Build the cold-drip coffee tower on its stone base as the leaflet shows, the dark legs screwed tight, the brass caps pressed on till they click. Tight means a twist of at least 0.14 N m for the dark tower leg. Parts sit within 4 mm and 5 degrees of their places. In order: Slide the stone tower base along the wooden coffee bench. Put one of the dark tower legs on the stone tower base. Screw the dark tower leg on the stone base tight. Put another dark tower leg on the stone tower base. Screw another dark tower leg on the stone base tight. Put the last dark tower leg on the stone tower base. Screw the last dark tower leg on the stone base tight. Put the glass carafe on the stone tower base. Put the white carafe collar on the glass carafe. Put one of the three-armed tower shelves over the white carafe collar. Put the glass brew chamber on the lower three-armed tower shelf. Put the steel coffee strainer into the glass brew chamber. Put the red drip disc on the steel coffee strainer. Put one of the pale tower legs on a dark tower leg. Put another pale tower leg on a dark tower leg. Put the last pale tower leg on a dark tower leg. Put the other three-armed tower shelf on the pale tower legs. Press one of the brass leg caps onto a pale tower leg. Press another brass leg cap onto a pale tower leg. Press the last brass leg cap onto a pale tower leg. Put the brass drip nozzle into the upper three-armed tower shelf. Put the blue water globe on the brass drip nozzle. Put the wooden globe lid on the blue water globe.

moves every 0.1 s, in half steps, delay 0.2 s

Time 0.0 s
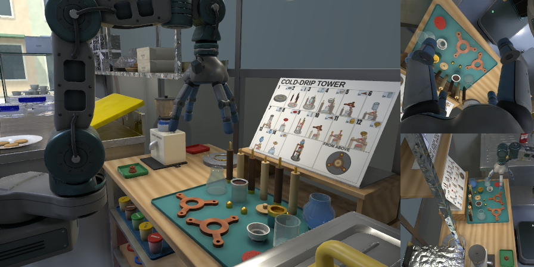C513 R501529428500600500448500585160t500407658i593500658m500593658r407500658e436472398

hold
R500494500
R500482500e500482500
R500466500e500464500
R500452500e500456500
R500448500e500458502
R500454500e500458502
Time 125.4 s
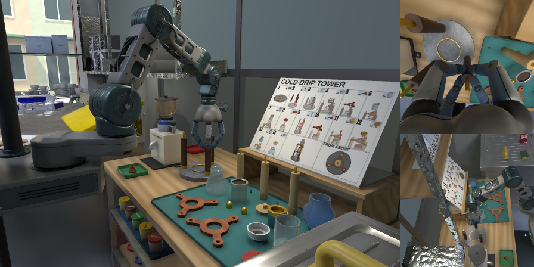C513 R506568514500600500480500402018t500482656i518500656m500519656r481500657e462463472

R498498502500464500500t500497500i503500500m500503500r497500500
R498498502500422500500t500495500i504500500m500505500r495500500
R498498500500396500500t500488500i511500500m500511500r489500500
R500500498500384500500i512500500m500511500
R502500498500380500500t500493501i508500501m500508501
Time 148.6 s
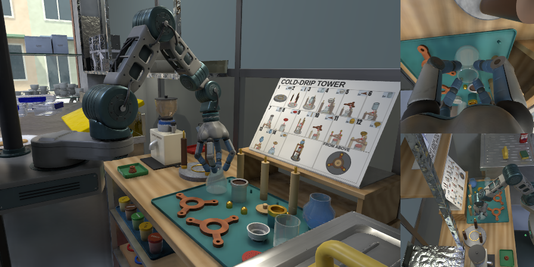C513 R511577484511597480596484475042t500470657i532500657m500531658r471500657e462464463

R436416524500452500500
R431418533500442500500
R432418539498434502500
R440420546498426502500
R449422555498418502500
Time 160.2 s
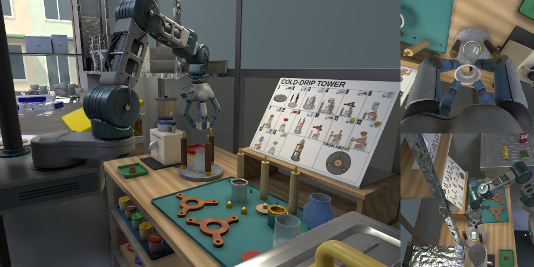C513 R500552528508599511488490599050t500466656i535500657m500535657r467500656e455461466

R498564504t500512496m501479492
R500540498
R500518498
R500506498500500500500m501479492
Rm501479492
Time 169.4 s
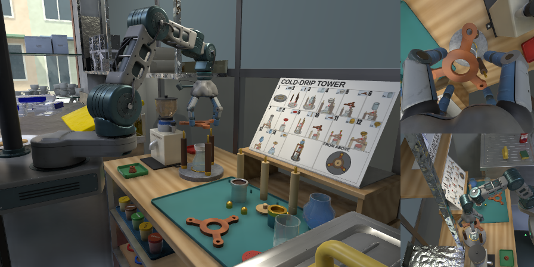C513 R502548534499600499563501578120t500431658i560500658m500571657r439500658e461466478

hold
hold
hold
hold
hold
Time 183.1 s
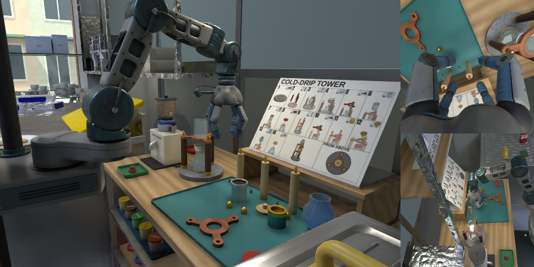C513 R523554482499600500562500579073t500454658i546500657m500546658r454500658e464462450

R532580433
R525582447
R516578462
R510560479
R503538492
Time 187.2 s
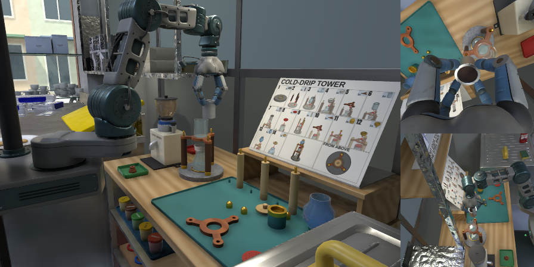C513 R504523520500600500562500579051t500465657i536500657m500535657r465500657e455459468

R483522532e502506518
R493524515
R498516504
hold
hold
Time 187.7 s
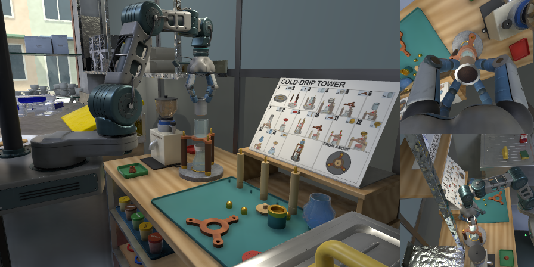C513 R499526531500600500562500579051t500465657i536500657m500535657r465500657e456461473

hold
R502508498
R502520498
R502530500
R502536500
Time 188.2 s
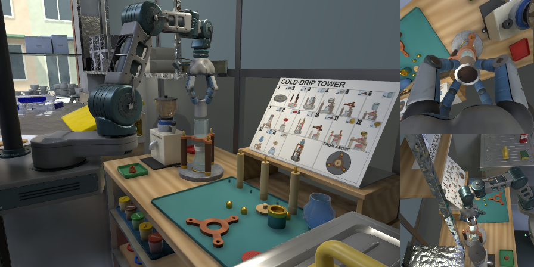C513 R499527531500600500562500579051t500465657i536500657m500535657r465500657e456461473

R500538500
R498538500
R498538500
R500538500
R502532498
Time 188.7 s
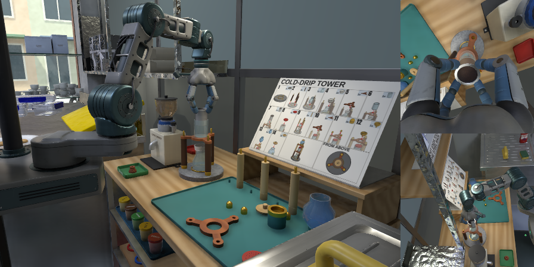C513 R499538531500600500562500579051t500465657i536500657m500535657r465500657e457462473

R500524498i480499492m501480492r519499492
R500512500i480499492m501480492r519499492
Ri480499492m501480492r519499492
Rt500513496i480499493m501480492r519499493
Ri480499493m501480492r519499493
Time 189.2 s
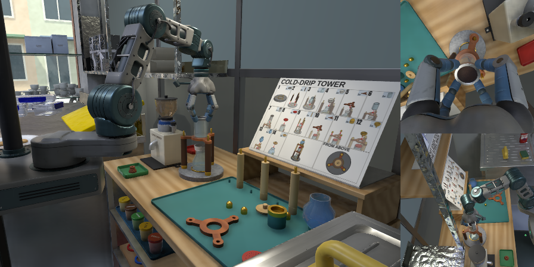C513 R499544531500600500562500579053t500464657i537500657m500536657r465500657e457463474

Rt500510497i485499495m501485495r515499495
Rt500503499i495500498m500495498r505500498
Rt500499500i501500500m500501500r499500500
Rt500497500i503500500m500503500r497500500
R500498500t500495500i505500500m500505500r495500500
R500488498t500493500i507500500m500507500r492500500
R501474492t500493500i507500500m500507500r492500500
R505462469500496500500m500506500
R510458443500494500500
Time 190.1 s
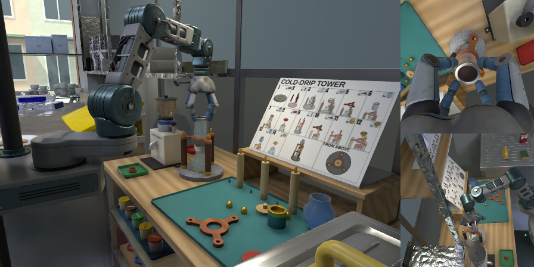C513 R499541530500600500562500579067t500457657i543500657m500543657r457500657e457462473

R516470418500492500500
R518488402500490500500
R520504396498490500500
R520514394498490500500
R522520395500488500500
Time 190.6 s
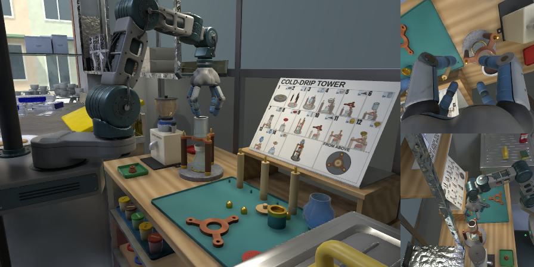C513 R504535508500600500555500583072t500455657i546500657m500546657r455500657e454458457

R522524395500488500500
R520528398498490500500
R518530400498490500500
R518532400498490500500i500500501e499502450
R518534398500490500500
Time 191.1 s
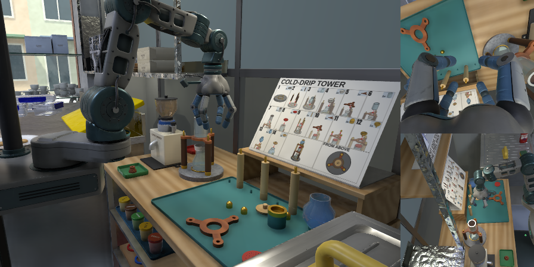C513 R509542481500600500546500589072t500455657i546500657m500546657r455500657e451457443

R520536398500490500500
R518538402500490500500
R518540402500490500500t500499501
R518540400500490500500
R518542402498490500500
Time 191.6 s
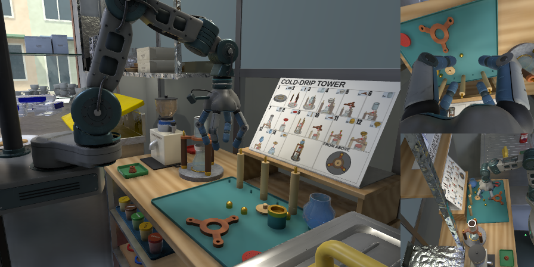C513 R515552454500600501537500593073t500455657i546500658m500546657r455500657e453458431

R519542406498490498500
R519544404500490498500
R518546402500492498500
R519548404500492500500
R519548406498490500500
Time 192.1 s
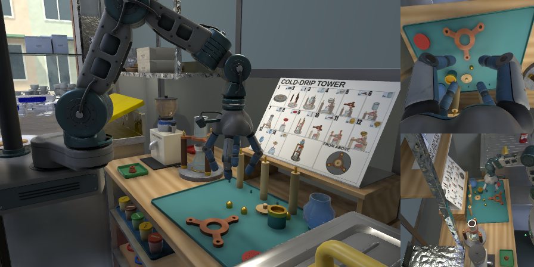C513 R520564428500600501528499596074t500454658i546500658m500546657r455500657e459461422

R517550408498490498500
R517552408500492498500
R517554410500492498500
R517558412498490498500
R514558422498492498500
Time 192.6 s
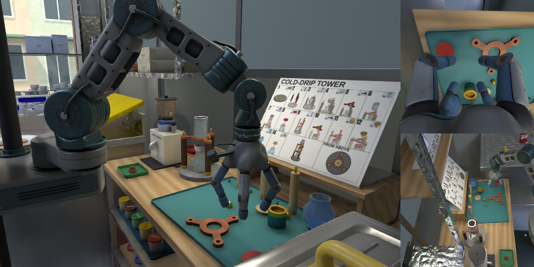C513 R525580400500600501519500598074t500454658i546500658m500546657r455500657e468470410

R514556436500494498500
R508544459
R504530480
R501514494
R500506500498500500500
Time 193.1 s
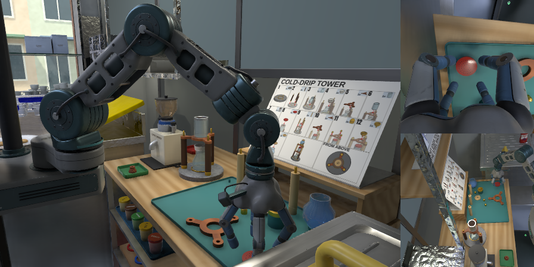C513 R528591388500600501515499599074t500454658i546500658m500546657r455500657e475479402

hold
hold
R500510502e500510496
R500524502
R500530502
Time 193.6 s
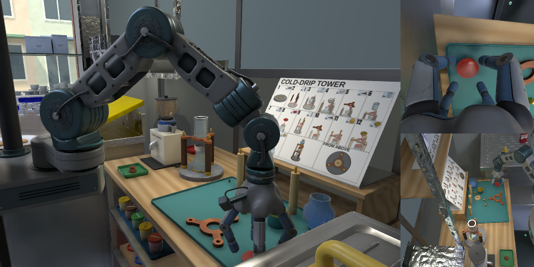C513 R528593388500600500515500599074t500454658i546500658m500546657r455500657e475480402

R502528502t500507500i493500500m500494501r505500501
R500518502t500513500i487500500m500488501r511500501
Rt500513500m500488500r511500500
Rt500503499i496500499m500496499r503500499
R500500498t500507497i489500496m500489496r511500496
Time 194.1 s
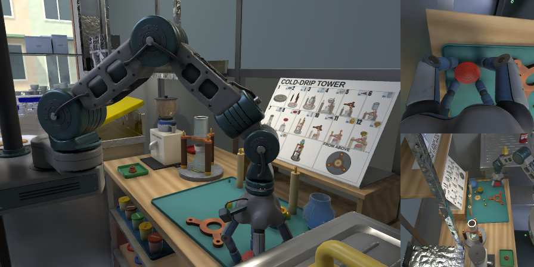C513 R528598389500600500515500599054t500465658i536500658m500538658r463500658e477483401

Rt500512495i482500493m500481493r519500493
R500500500t500515495i477500492m500477492r523500492
R500498502i478500492
R498488504m500478492
R499474508
R495456527
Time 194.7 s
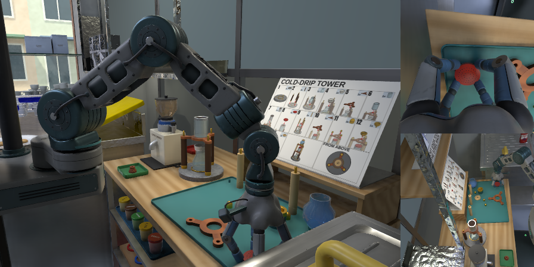C513 R528598389500600500515500599051t500466657i535500657m500536657r464500657e477483401

R491440547
R487434568
R484434578
R484438586
R483442590
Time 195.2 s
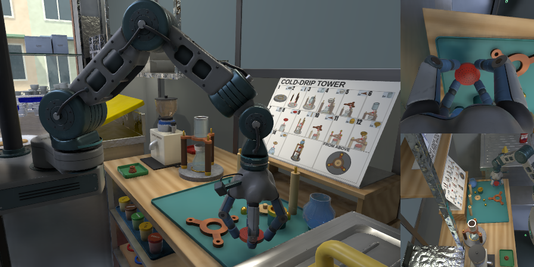C513 R525583402501600500515500599051t500466657i535500657m500536657r464500657e469472410

R481446592
R481448594
R481450596
R481452596
R481454596
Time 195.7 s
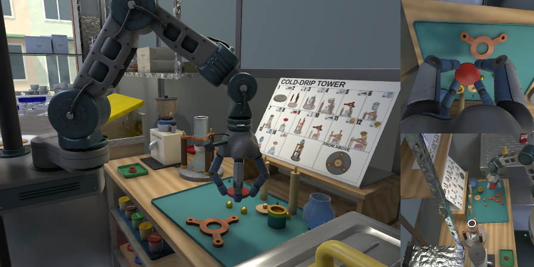C513 R520568427501600500515500599051t500466657i535500657m500536657r464500657e460462422

R481454596
R481456596e479490528
R481458596
R481458596
R482460598
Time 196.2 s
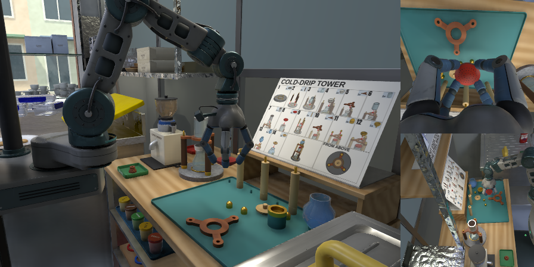C513 R515556452500600499515500599051t500466657i535500657m500536657r464500657e454459431

R482460600
R482460598
R480464598
R480464600
R480466600
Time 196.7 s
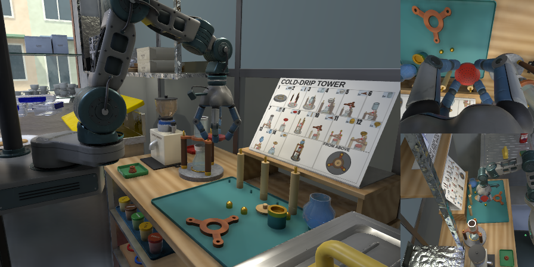C513 R510546476500600500515500599051t500466657i535500657m500536657r464500657e452457441

R480468600
R480470600
R482470602
R482474602
R480478602
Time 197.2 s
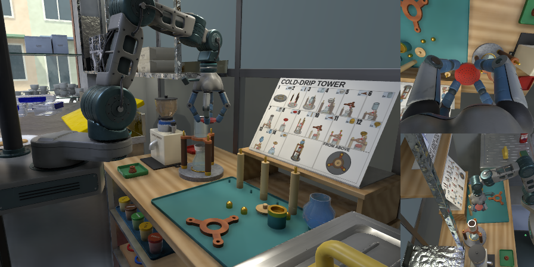C513 R504537503500600500515500599051t500466657i535500657m500536657r464500657e454458456

R479488596
R482498584
R490508557
R495514529
R499510508
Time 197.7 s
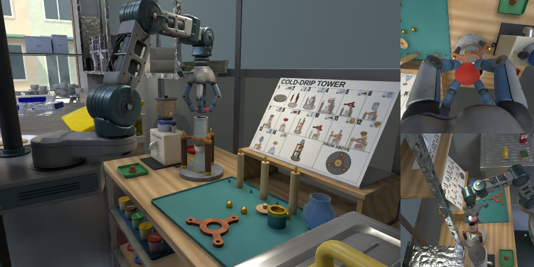C513 R499534528500600499515501599051t500466657i535500657m500536657r464500657e456461472

hold
R500500500
hold
R500500500
R502506500
R502512502
R502518502e506508497
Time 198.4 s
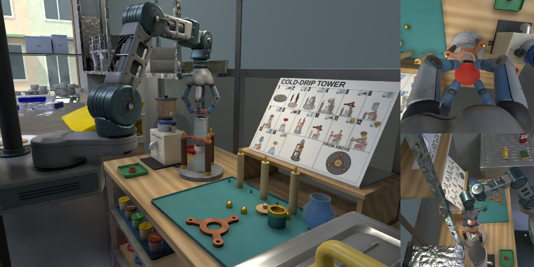C513 R499536530500600500515500599051t500466657i535500657m500536657r464500657e456462473

R500520500
R500518498
R500514500
R500508500
hold
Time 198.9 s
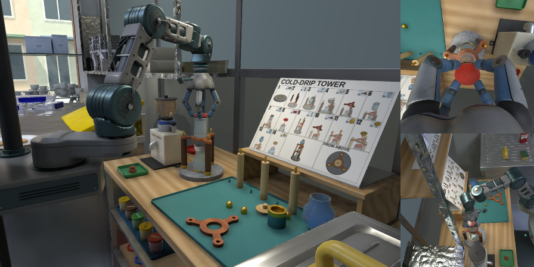C513 R499541531500600500515500599051t500466657i535500657m500536657r464500657e458463473

hold
R500502500
Rt500510497i483500494m500483494r516500494
R500500500t500503499i494500498m500494498r506500498
Rt500499500i501500500m500501500r499500500
Rt500497500i503500500m500503500r497500500
R500498500t500495500i505500500m500505500r495500500
R500488500t500492500i508500500m500507500r492500500
R504476496m500505500r494500500
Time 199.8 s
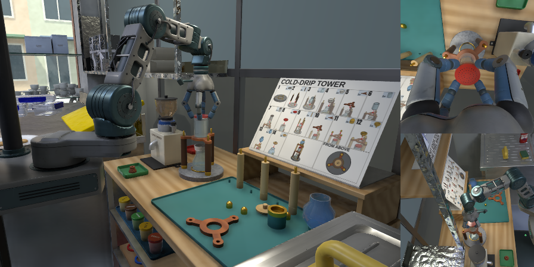C513 R499541531500600500515500599057t500463657i538500657m500539657r461500657e458463473

R515464484r497500500
R527460469t500506500i494500500m500494500r506500500
R545474449500504500500t500511500i488500500m500488500r511500500
R560492434t500511500m500488500r511500500
R567512427500504500500t500503500i497500500m500496500r504500500
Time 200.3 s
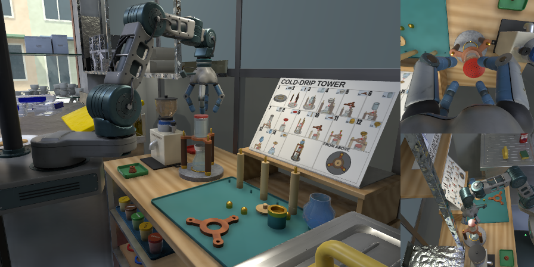C513 R504533524500600500516500599058t500462657i539500657m500539657r461500657e458462469

R565528427500506500500t500503499i494500498m500494498r506500498
R563538429t500503500i496500500m500496500r504500500
R562542432500504500500
R560548434500506498500
R556554438t500503500i495500499m500495499r504500499
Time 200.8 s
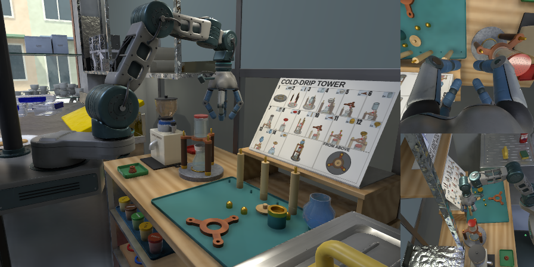C513 R522540505499600500520500598042t500469657i530500657m500530657r469500657e466464462

R549556445500504500500t500508497i487500495m500486495r513500495
R540554456t500502500i497500499m500496499r503500499
R524542474500502498500t500498501i504500501m500504501r497500501
R511528487r493500503
R502514496
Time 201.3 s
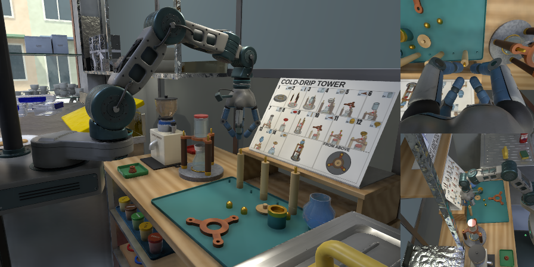C513 R534555492500600500523500597034t500472657i526500656m500525656r473500656e474469458

Ri502500501
R500500502
hold
hold
R500508500
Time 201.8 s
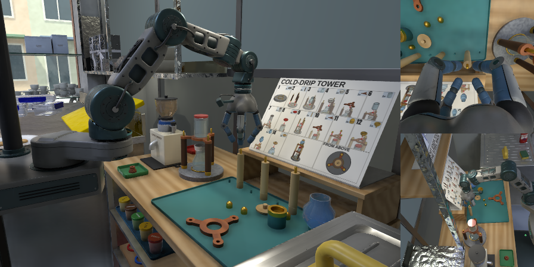C513 R534556492500600500523500597039t500471657i529500657m500529657r471500657e474469458

R502518500
R502534500
R500548500e514518501
R498554500
R500550500
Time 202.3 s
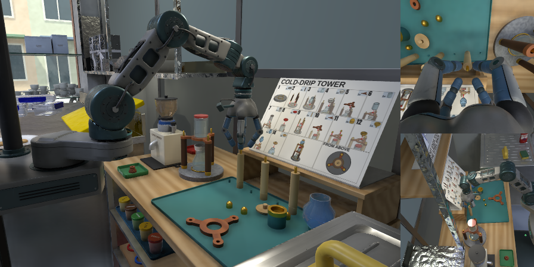C513 R534565492500600500523500597040t500471657i529500657m500529657r471500657e476472459

R500540502
R500526502t500506500i494500500m500495500r505500500
R500512500t500512500i488500500m500489500r511500500
R500506500t500512500m500489500r511500500
Rt500501500i498500500m500497500r503500500
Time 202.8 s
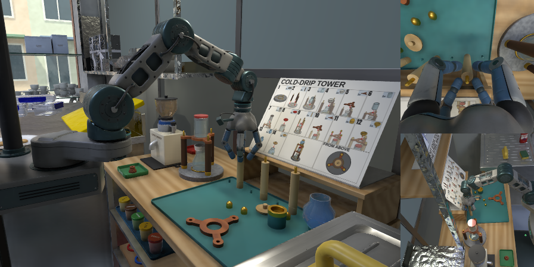C513 R534572492500600500523500597031t500476658i525500657m500526657r474500657e479475460

Rt500503498i495500497m500495497r505500497
Rt500505497i492500496m500491496r508500496
Ri491500496m500492496
R500498498
R500488498
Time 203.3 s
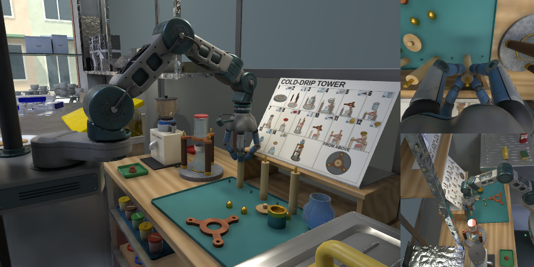C513 R534573492500600500523500597020t500481657i520500657m500520657r480500656e479475460

R498474500
R492450499
R482432498
R459424494
R439426492
